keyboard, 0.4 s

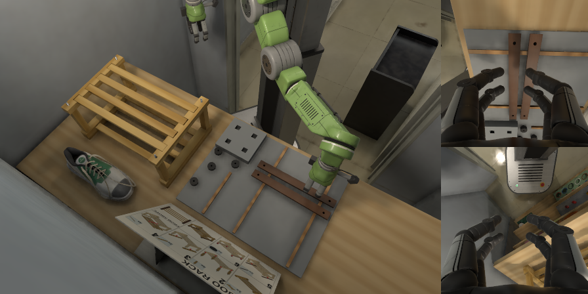R -129 879 1019, 0 100 0, 33 0 -94, 42, tips 18 -29 147, 18 29 147, -18 29 147, -18 -28 147. L 262 930 385, 0 100 0, -55 0 -84, 35, tips 18 25 146, 18 -25 146, -18 -26 146, -18 26 146. Base. Camera 1024, -4 87 49, 100 4 0

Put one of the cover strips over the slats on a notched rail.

R> x1 L> f50 w4 e1
